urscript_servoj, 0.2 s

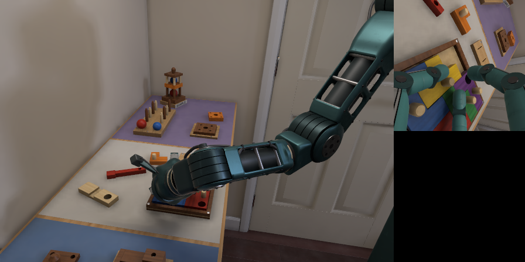R joints -86 29 68 -44 -78 159, 299 427 56, 75 -41 -52, -20 -88 42, 30, tips 0 -24 153, 18 10 152, -22 13 153. Torso joints 715. Base. Camera -198 695 477, 74 -49 -45, -54 -84 4
servoj([-1.5023, 0.5062, 1.1871, -0.7741, -1.3532, 2.7810])
rq_move(202)
set_thumb([0.000, -0.024, 0.153])
set_index([0.018, 0.010, 0.152])
set_middle([-0.022, 0.013, 0.153])
set_torso([0.715])
set_base([0.000, 0.000, 0.0000])

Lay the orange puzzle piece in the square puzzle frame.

servoj([-1.4778, 0.4110, 1.3987, -0.7020, -1.3370, 2.5856])
rq_move(209)
set_thumb([0.000, -0.022, 0.153])
set_index([0.017, 0.010, 0.152])
set_middle([-0.019, 0.012, 0.153])
set_base([0.000, 0.000, 0.0001])
